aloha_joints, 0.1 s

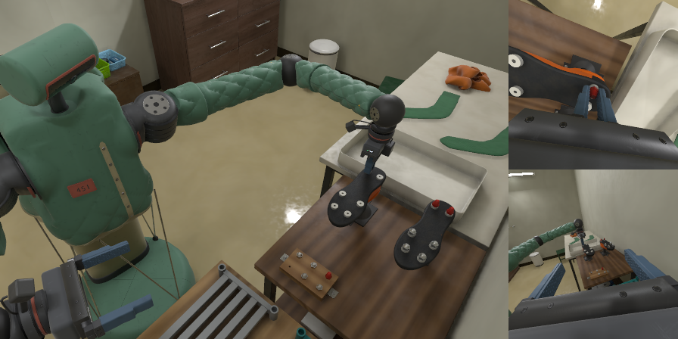R joints 52 35 -17 127 -80 60 -12, 621 -82 406, 17 98 -7, 98 -17 9, 110. L joints 68 87 -53 106 -88 104 -148, 612 659 170, 0 0 -100, -23 97 0, 15. Torso joints 493. Camera 969 -133 928, -54 48 -70, 66 75 1
[1.184, 1.514, -0.933, 1.852, -1.528, 1.811, -2.577, 0.14, 0.905, 0.608, -0.290, 2.213, -1.403, 1.050, -0.202, 1.00, 0.493]

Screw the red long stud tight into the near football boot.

[1.179, 1.513, -0.928, 1.853, -1.527, 1.813, -2.367, 0.27, 0.905, 0.607, -0.290, 2.213, -1.403, 1.050, -0.202, 1.00, 0.493]
